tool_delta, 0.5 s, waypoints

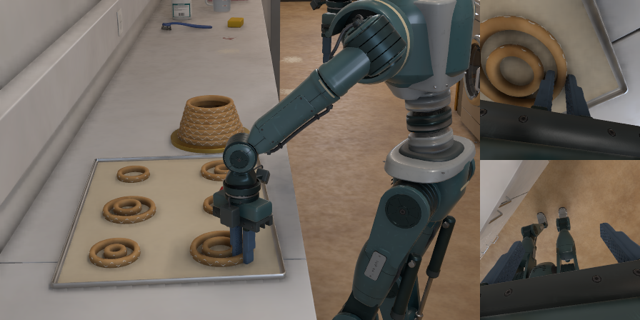R 266 468 1969, 0 100 0, 57 0 82, 110. L -4 672 1202, 0 100 0, 74 0 -67, 18. Base. Camera 689, -1 37 93, 100 1 0

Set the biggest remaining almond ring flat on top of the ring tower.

L500500487500500500492 B500500500
